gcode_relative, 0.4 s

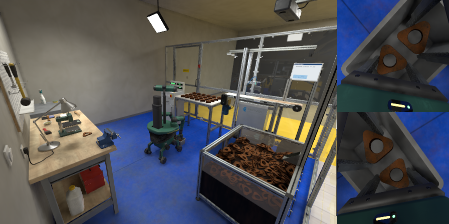R 451 -40 91, 6 16 -99, 91 -41 -1, 91. L 452 62 90, 9 -15 -98, -86 -52 0, 91. Base. Camera -1699 -1599 1647, 71 62 -33, 66 -75 0

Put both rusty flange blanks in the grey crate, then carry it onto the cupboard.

T1 G91 G1 X0.4 Y0.7 Z-56.0 A0.0 B0.0 C0.0 S80.9
T2 G91 G1 X-0.5 Y0.2 Z-55.6 A0.0 B0.0 C0.0 S81.0
